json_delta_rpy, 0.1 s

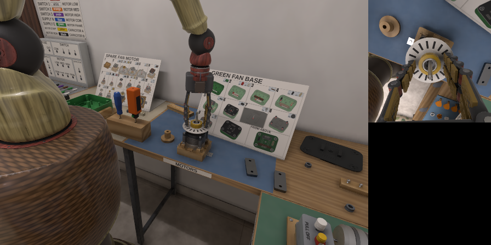R 382 -327 141, 0 0 -100, 34 -94 0, 58. Base. Camera -242 -489 484, 83 28 -48, 33 -94 3

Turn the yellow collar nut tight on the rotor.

{"arm": {"position": {"x": 0.2, "y": 0.0, "z": 2.1}}}
